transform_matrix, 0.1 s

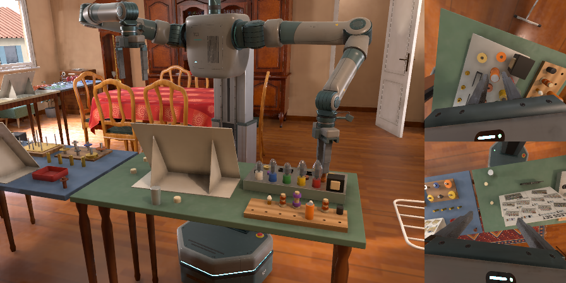R 512 -103 1235, 0 0 -100, 0 100 0, 128. L 274 647 901, 0 0 -100, 73 68 0, 39. Base. Camera 1523 1029 1394, -78 -56 -29, -58 81 -2
right matrix: -1.000 0.000 -0.002 0.512 0.000 1.000 -0.002 -0.103 0.002 -0.002 -1.000 1.235; gripper: 0.128
left matrix: -0.682 0.732 -0.004 0.274 0.732 0.682 0.000 0.647 0.003 -0.003 -1.000 0.901; gripper: 0.039
base: 0.000 0.000 0.000

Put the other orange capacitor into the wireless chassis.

right matrix: -1.000 0.000 -0.001 0.512 0.000 1.000 -0.002 -0.103 0.001 -0.002 -1.000 1.235
left matrix: -0.682 0.731 -0.005 0.277 0.731 0.682 -0.002 0.647 0.002 -0.005 -1.000 0.954
